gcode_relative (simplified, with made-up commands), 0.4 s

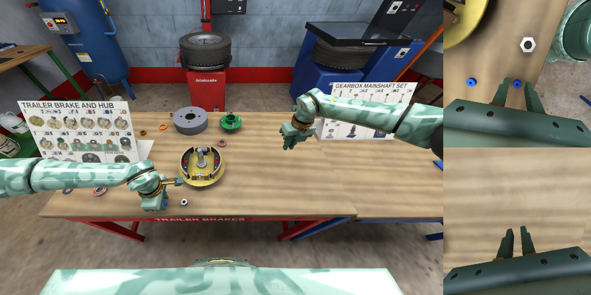R 535 -283 107, 0 0 -100, 16 -99 0, 16. L 333 219 18, 0 1 -100, -100 -2 0, 32. Base. Head 0 50. Camera 132 0 583, 64 0 -77, 0 -100 0

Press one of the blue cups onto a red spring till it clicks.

T2 G91 G1 X-0.1 Y-0.3 Z-1.3 A0.0 B0.0 C0.0 S0.0
